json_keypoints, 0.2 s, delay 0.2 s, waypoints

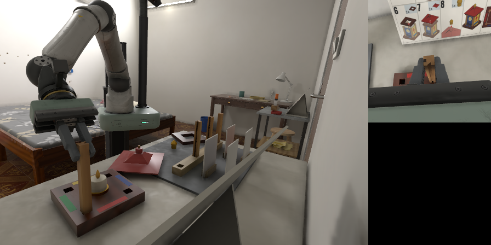R 746 -167 160, 72 31 -62, 39 -92 0, 17. Base. Camera 1138 -149 320, -87 44 -25, 43 90 7
{"arm": {"points": [659.5, -203.2, 235.1, 738.6, -149.3, 160.3, 753.3, -183.7, 160.4]}, "base": [0.0, 0.0, 0.000]}

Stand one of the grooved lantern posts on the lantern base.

{"arm": {"points": [659.5, -203.5, 218.4, 742.0, -157.4, 143.8, 749.9, -175.9, 143.8]}, "base": [0.0, 0.1, 0.000]}
